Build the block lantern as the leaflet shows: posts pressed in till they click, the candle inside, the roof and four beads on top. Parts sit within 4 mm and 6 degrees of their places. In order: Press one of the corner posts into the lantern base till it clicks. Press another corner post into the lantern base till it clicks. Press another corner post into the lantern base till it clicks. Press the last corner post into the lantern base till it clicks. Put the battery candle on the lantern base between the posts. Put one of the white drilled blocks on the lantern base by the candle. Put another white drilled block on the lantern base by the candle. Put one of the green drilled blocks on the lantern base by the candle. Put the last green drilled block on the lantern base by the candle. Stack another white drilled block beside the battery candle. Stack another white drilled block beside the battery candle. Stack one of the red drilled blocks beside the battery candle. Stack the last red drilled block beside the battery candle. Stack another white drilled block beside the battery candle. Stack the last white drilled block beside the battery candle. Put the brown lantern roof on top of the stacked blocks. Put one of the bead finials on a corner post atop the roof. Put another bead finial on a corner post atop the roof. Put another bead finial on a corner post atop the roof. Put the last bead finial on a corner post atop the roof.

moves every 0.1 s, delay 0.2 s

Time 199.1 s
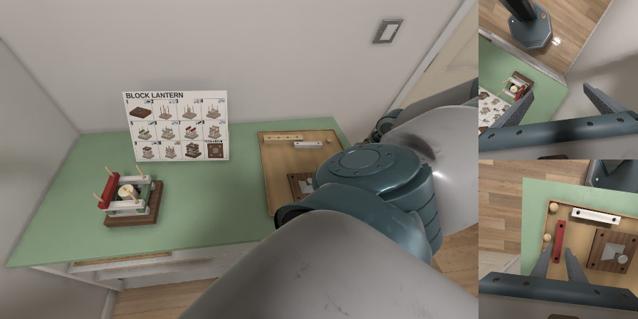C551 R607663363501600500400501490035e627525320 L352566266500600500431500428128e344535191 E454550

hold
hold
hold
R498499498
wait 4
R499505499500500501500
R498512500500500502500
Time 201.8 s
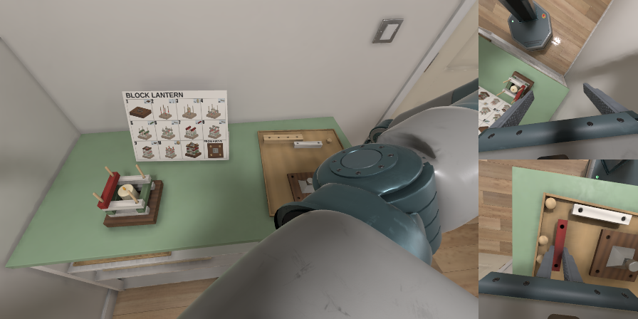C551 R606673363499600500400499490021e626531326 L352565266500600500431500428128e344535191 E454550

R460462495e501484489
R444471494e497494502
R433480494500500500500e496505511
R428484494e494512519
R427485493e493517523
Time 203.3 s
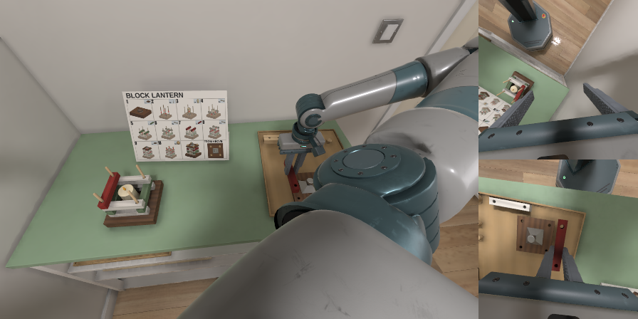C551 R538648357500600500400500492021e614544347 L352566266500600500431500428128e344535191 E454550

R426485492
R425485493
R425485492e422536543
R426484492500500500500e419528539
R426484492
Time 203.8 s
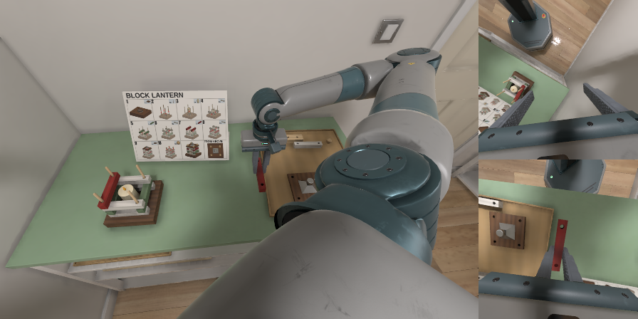C551 R509643354500600500400500492021e591562367 L353566266500600500431500428128e344535190 E454550

R426484493
R426485493
R426485493
R426485492
R426485492
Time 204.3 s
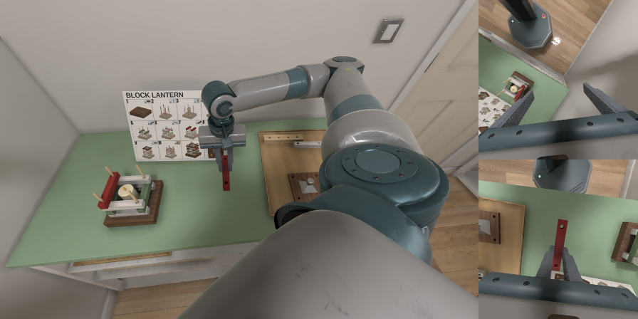C551 R479637352501600499400501492021e559571380 L353566266500600500431500428128e344535190 E454550

R426485492
R426485492
R427485493e423495494
R432486493
R440487494
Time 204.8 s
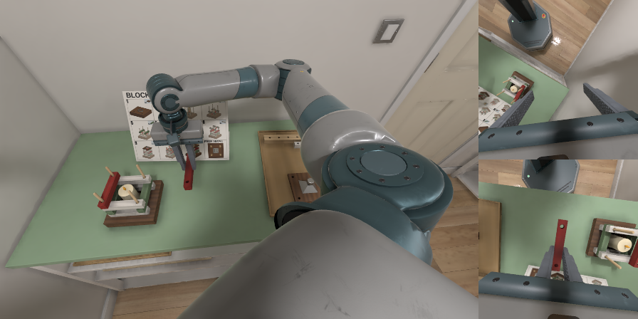C551 R450631349501600499400501492021e527574382 L353566266500600500431500428128e345535190 E454550

R454490495
R468493497
R482495498
hold
hold
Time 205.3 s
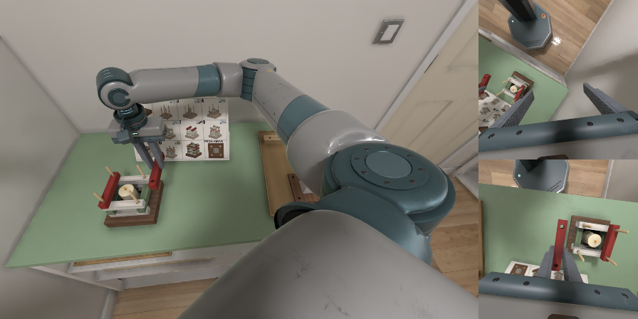C551 R428627347501600500400501492021e505572379 L353566266500600500431500428128e345535190 E454550

hold
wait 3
R502500500
R503500501
hold
R502499500
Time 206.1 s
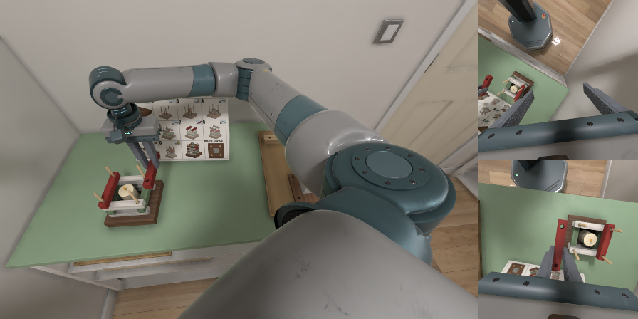C551 R425627346500600500400500492021e503572378 L353566266500600500431500428128e345535190 E454550

hold
R501499499500501499500
hold
hold
R501499500500500500500
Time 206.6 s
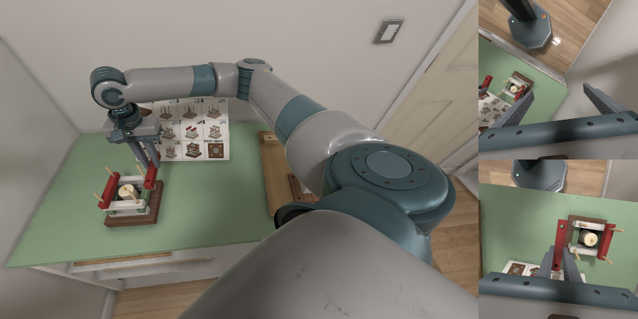C551 R426627347501600500400501492021e503572378 L353566266500600500431500428128e345535190 E454550

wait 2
R492499498
R482500495500500501500
R470500492
R462501490
R463501490500500501500
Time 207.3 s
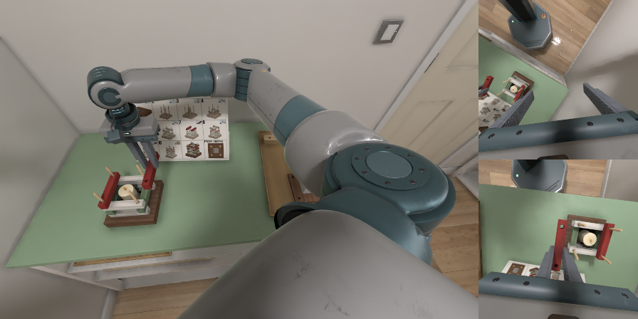C551 R424627346501600500400501492021e501572378 L353566266500600500431500428128e345535190 E454550

R469503491
R480505494
R490507497
R497508499
R500508500500500501500
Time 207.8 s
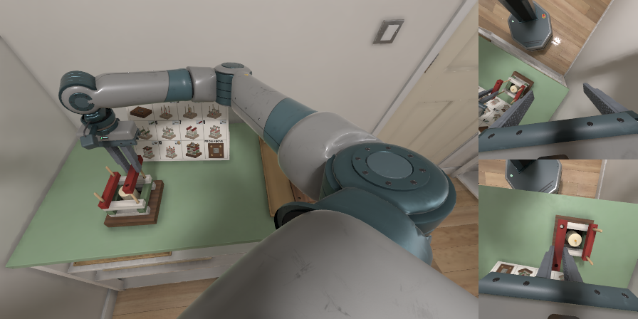C551 R411628343501600499400501492021e490572373 L353566266500600500431500428128e345535190 E454550

hold
R501503500
hold
hold
hold
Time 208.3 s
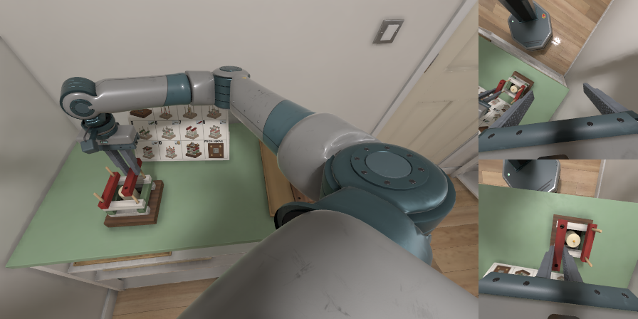C551 R409631343500600499400500492021e489574372 L353566266500600500431500428128e345535190 E454550

R501508500
R501518500
R501529500
R501535500e503517497
R502533500
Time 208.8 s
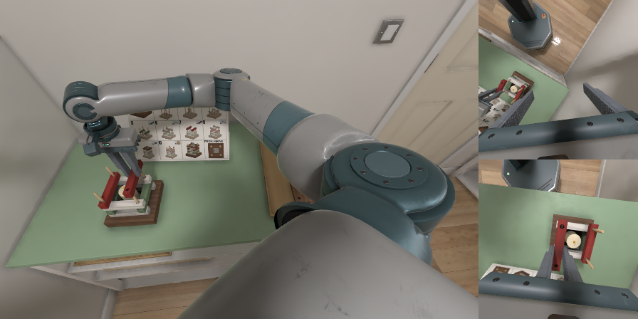C551 R409634343500600499400500492021e489575372 L353566266500600500431500428128e345535190 E454550

R502527500
R502519500
R502514500
hold
hold
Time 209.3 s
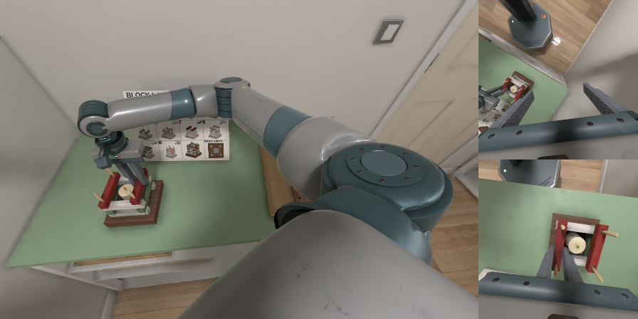C551 R409646343500600499400500492021e490581371 L353566266500600500431500428128e345535190 E454550

hold
hold
hold
R501500500500500500515
R501500500500500500507
hold
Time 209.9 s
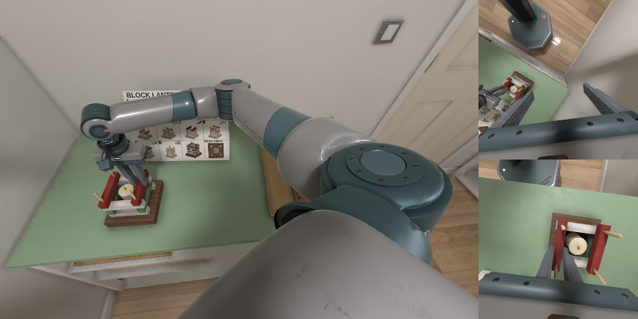C551 R410647343500600499400500492021e490582371 L353566266500600500431500428128e345535190 E454550

R501499499
R501493499
R501484499
R501469500
R501454500
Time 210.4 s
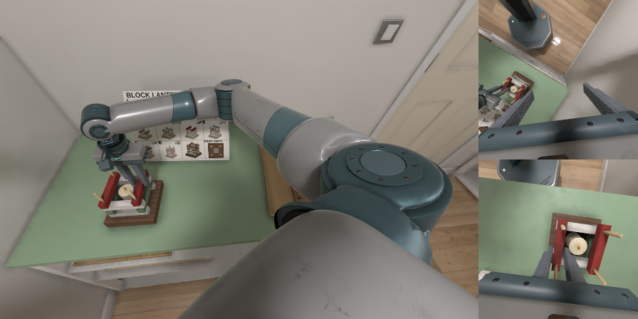C551 R410647343500600499400500492028e490582371 L353566266500600500431500428128e345535190 E454550

R509449503500497500507
R523454509500491500500
R540470516500486500500e535481518
R555488523500483500500
R564502526499483499500
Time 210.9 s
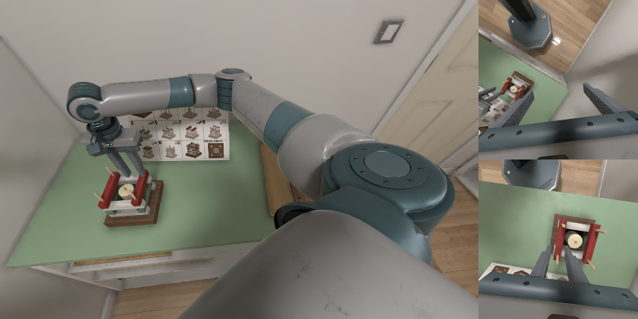C551 R411632344500600500401499489035e491575373 L353566266500600500431500428128e345535190 E454550

R568511528499483499500
R569513528500483499500
R569514528500483499500
R569514528500483499500
R569514528500483499500
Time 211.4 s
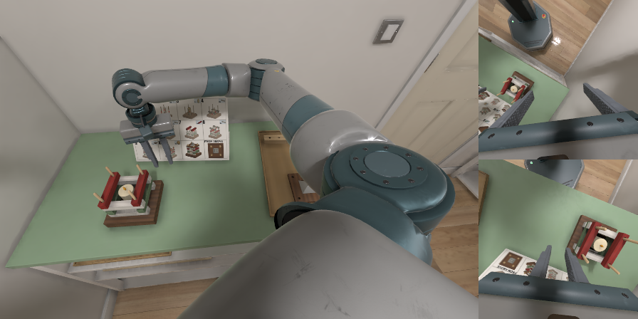C551 R434632354500600499406499467035e515573381 L353566266500600500431500428128e345535190 E454550

R569514528500483499500
R570514528500483500500e573492495
R570514528500483500500e572488492
R570514527500483500500
R569513527500483499500
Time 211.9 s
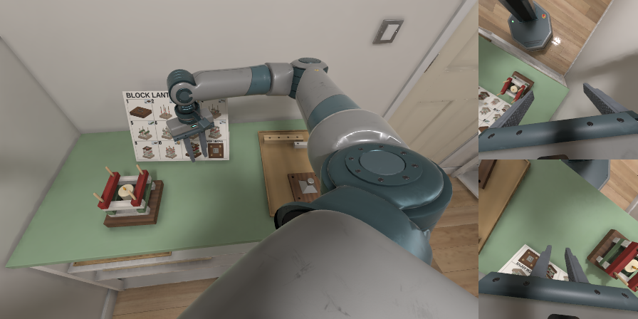C551 R461638365500600499416500446035e544573382 L353566266500600500431500428128e345535190 E454550

R569514527500483499500
R568514528500483499500
R569514528500483500500
R569513528500483500500
R569513528501483500500
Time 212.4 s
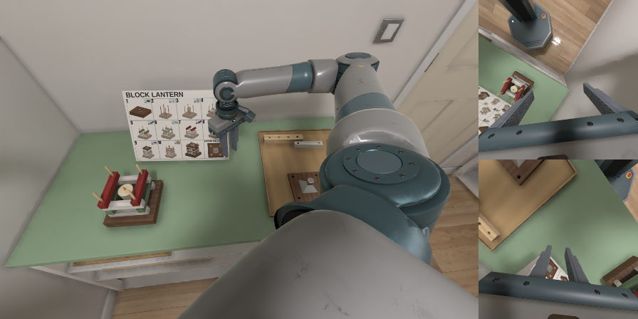C551 R488643377501600499431500428035e572567376 L353565266500600500431500428128e344535190 E454550

R569513528501482500500
R568514528501482499500
R568513528501483499500
R568513527500483499500
R569513527500483500500
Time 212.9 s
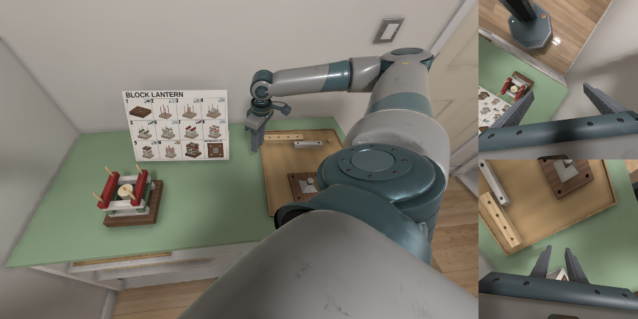C551 R514649388500600499450500413035e593560366 L353565266500600500431500428128e344535190 E454550

R569513527501483500500
R569513528501483500500
R569513528501483500500
R569514528501483500500
R569513528501482500500
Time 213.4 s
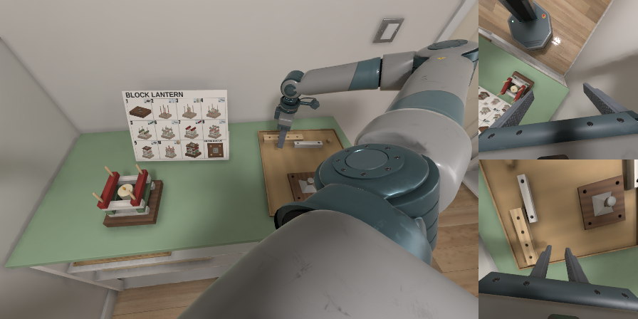C551 R541655400501600499471500404035e605553356 L353565266500600500431500428128e344535190 E454550

R565512526501483500500
R560511524501485499500
R549509519501488499500
R537506515501491499500
R524503509501494500500
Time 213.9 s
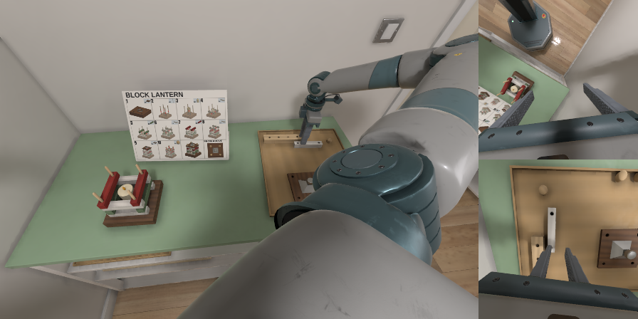C551 R567660411500600499494499400035e609549352 L353565266500600500431500428128e344535190 E454550

R513501504
hold
hold
hold
hold
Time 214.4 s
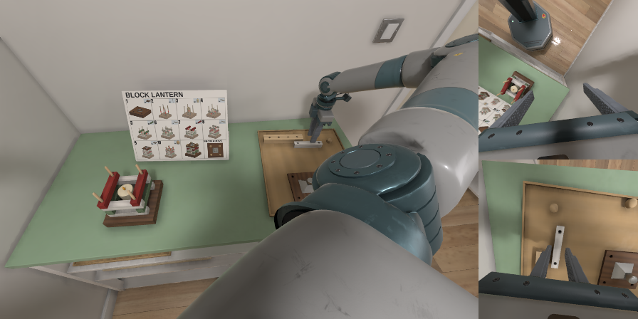C551 R577662415501600500503500400035e610548352 L352565266500600500431500428128e344535190 E454550

hold
hold
hold
hold
R499498499
R498498498
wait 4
R499505500
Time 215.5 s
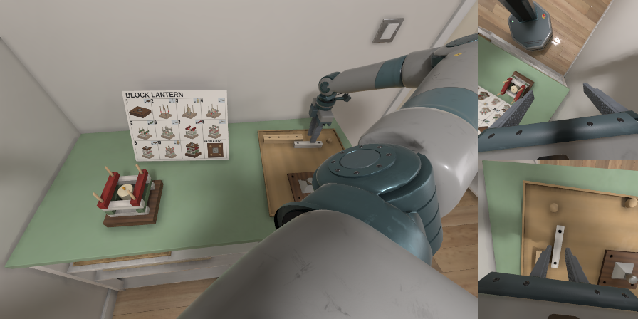C551 R576662415501600500502500400035e610548352 L352565266500600500431500428128e344535190 E454550

R498512500499499500500
R497520500
R498523500
R499522499500500500500
R500518499
hold
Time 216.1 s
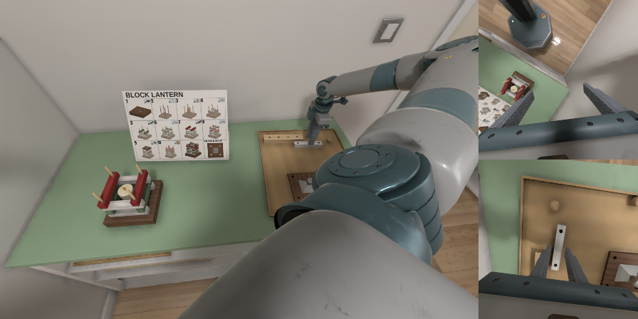C551 R576668416501600499503499400035e608551354 L352565266500600500431500428128e344535190 E454550

hold
R500501499
R500500499500500500465
hold
hold
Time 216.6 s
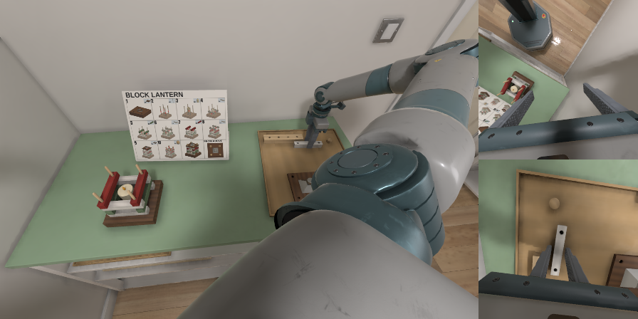C551 R576672416500600500503500400035e606553355 L352565266500600500431500428128e344535190 E454550

hold
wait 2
R500488498
R499477498
R492463495
R482455490e513488488
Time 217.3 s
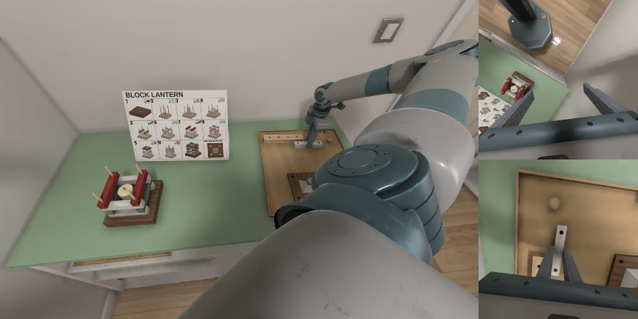C551 R576672415500600499503499400021e606553355 L352565266500600500431500428128e344535190 E454550

R465458483
R450466476500499500500
R439474471
R435478469
R433478469
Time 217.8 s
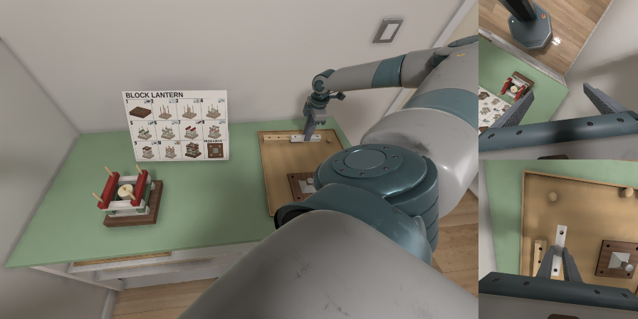C551 R567658412500600500503500400021e610549351 L352565266500600500431500428128e344535190 E454550

R433479468
R433478468
R433479468500499501500
R433478468
R433479468
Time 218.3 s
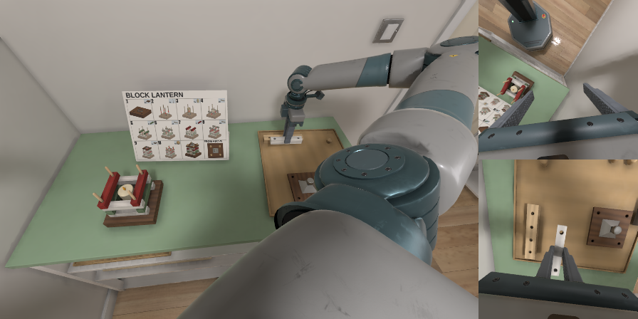C551 R541650400501600500504500400021e606551355 L353565266500600500431500428128e344535190 E454550

R433479468
R433479468e457520530
R433478468500499500500e452518531
R433478468e447517531
R433478468e441515531
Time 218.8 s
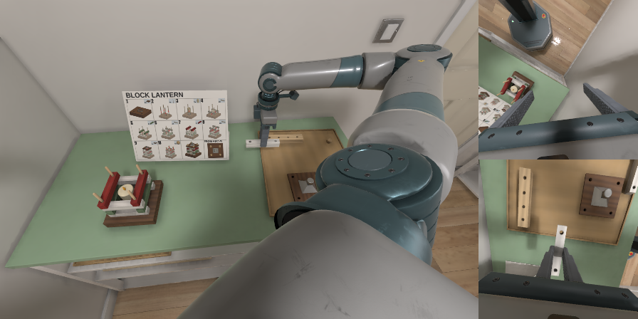C551 R514642387500600500505500400021e595558364 L353565266500600500431500428128e344535190 E454550

R433479468
R433480468
R433481468500499500500
R433482468
R433483468
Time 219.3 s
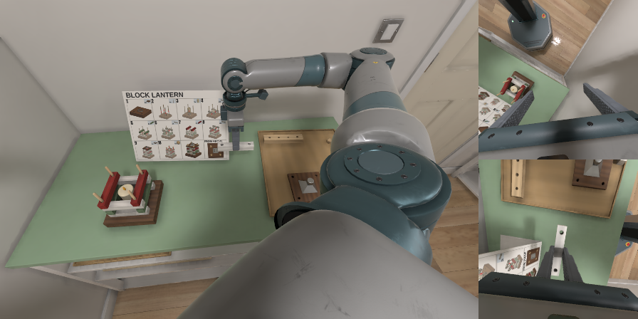C551 R488634375500600500505500400021e573564376 L353565266500600500431500428128e344535190 E454550

R432486467
R431488467
R431490467500499501500
R431492467e420503500
R431494467
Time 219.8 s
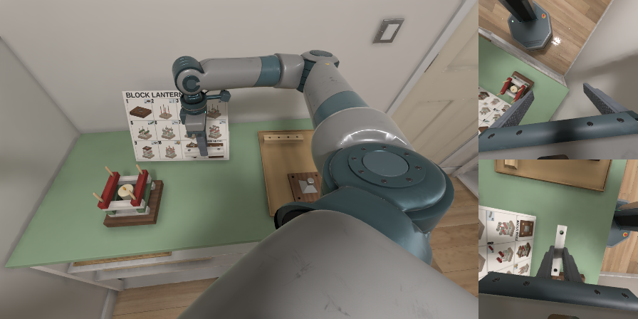C551 R461628363501600500506500400021e543569383 L353565266500600500431500428128e345535190 E454550

R431496467
R432498467
R432498468500499500500
R432499467
R432499468
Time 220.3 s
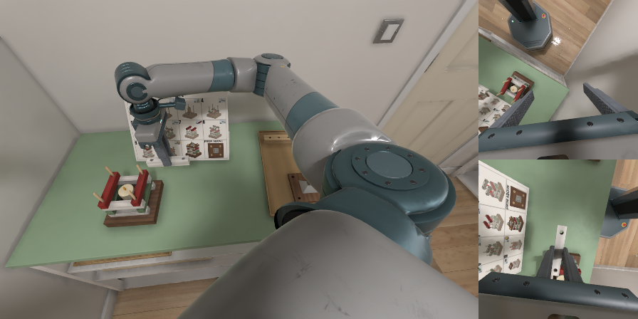C551 R434627350501600500507500400021e512570381 L353566266500600500431500428128e345535190 E454550

R437500470
R444499474
R457499480
R470499486
R484499492
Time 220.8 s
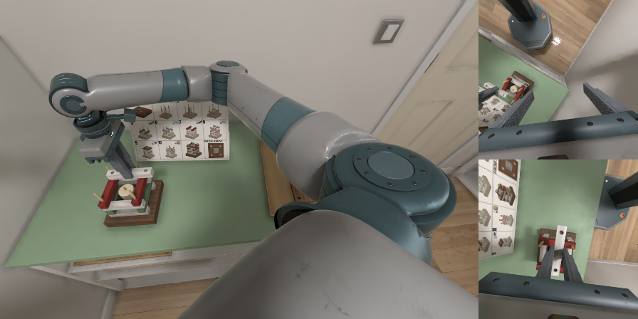C551 R409627338502600500508499400021e485571371 L353566266500600500431500428128e345535190 E454550

hold
hold
hold
hold
hold
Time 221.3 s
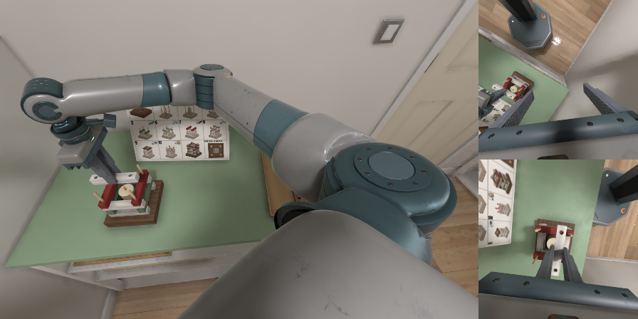C551 R400627334501600500508500400021e478570367 L353566266500600500431500428128e345535190 E454550

hold
R502500500
R503500500
hold
R503499500
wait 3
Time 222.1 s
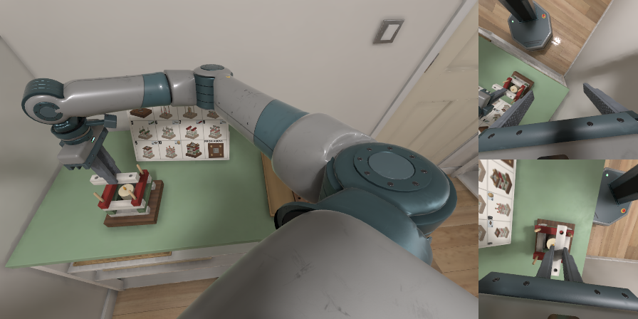C551 R401627334501600500508500400021e478571367 L353566266500600500431500428128e345535190 E454550

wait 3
R499499509
R497500519
R494500532500499501500e503494503
R492501540
R492501539
R493503533
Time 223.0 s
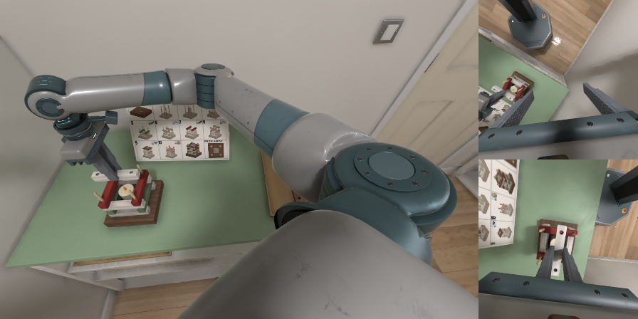C551 R400627339501600500508500400021e479570368 L353566266500600500431500428128e345535190 E454550

R496505521
R498507512
R500508505
R501508501
hold
